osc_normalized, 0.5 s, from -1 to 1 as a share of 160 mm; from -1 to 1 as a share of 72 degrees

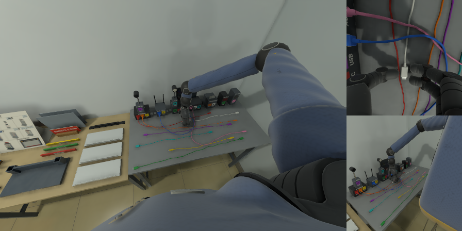R 716 -239 796, 0 0 -100, -100 -1 0, 22, tips 0 -23 158, 15 22 160, -15 22 160. Base. Head -12 50. Camera 134 -22 1623, 62 -13 -77, -21 -98 0

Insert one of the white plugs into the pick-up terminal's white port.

[-0.004, 0.002, -0.036, 0.000, 0.004, 0.001, 0.87, 0.000, 0.041, 0.002, 0.000, -0.046, 0.000, 0.000, -0.051, -0.001, 0.000, 0.000, 0.000, 0.000, 0.000]
